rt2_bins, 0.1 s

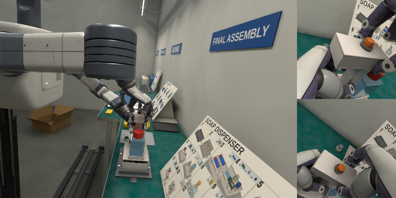R 474 -2 206, 0 0 -100, 100 1 0, 36, tips 15 21 124, 24 72 125, 7 72 125, -10 43 56, -22 42 51. L 474 6 131, 1 -90 -44, -100 -1 0, 13, tips 15 -27 124, 15 -65 125, 6 -45 63, -10 -43 56, -22 -42 51. Base. Camera 441 -680 447, 9 97 -22, 99 -6 12

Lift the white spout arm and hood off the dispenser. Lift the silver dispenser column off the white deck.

0 128 128 128 128 128 128 199 128 128 128 128 128 128 128 128 128 128 128 128 128 128 128 128 128 128 128 128 128 210 128 130 128 128 126 128 128 128 128 128 128 128 128 128 128 128 128 128
